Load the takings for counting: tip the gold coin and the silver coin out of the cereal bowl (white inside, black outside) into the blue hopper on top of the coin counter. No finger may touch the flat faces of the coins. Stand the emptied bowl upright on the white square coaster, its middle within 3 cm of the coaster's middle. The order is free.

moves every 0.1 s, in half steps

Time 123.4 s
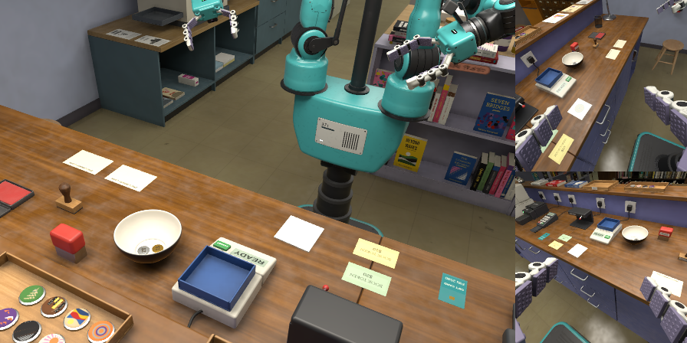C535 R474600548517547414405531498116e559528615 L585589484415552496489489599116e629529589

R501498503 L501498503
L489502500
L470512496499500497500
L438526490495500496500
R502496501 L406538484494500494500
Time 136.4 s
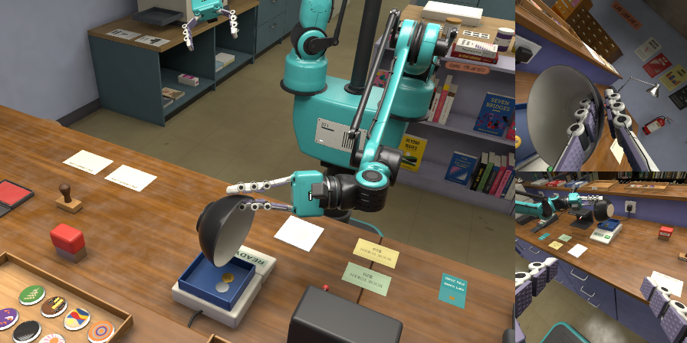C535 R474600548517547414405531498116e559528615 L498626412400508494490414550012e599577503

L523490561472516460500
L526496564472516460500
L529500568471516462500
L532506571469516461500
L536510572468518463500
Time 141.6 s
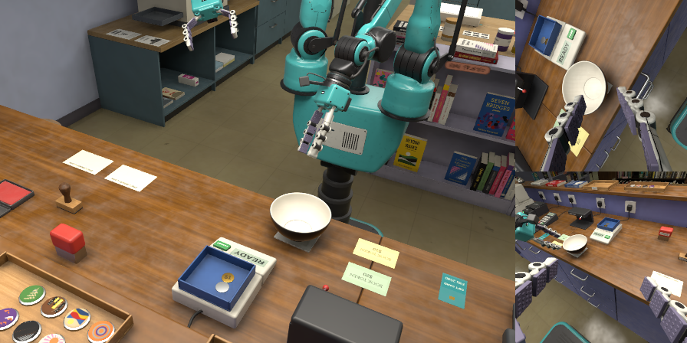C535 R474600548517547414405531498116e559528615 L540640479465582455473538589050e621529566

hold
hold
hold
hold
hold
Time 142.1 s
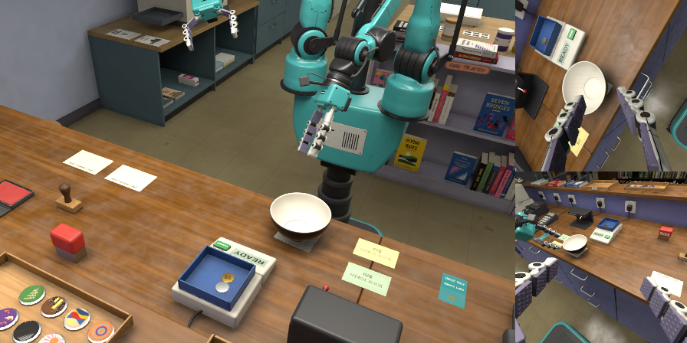C535 R474600548517547414405531498116e559528615 L540640479465582455473538589050e621529566

hold
hold
hold
hold
hold
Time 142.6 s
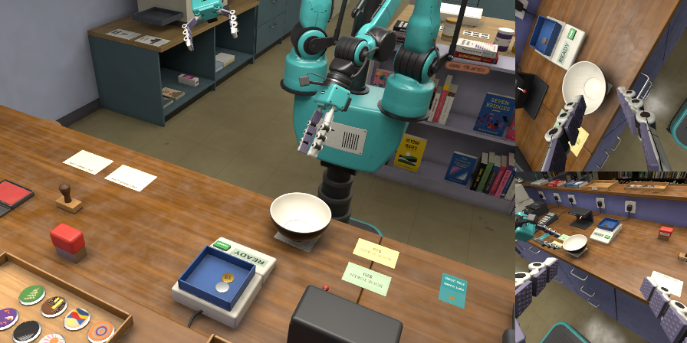C535 R474600548517547414405531498116e559528615 L540640479465582455473538589050e621529566

done
